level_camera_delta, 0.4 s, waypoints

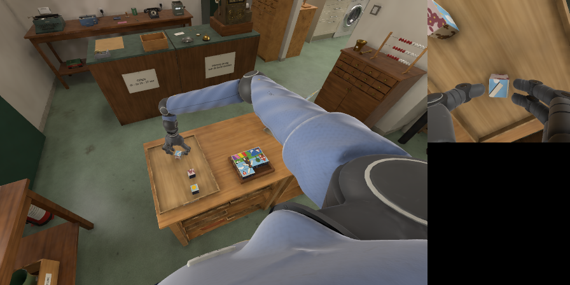R -229 908 664, 0 100 0, -98 0 19, 50, tips 0 -37 162, 15 36 163, -15 36 163. Base. Head -28 50. Camera 958, 0 77 64, 100 0 0

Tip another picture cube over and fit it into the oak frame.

R498509501500499500490t500506498i500494498m500494498 E500500
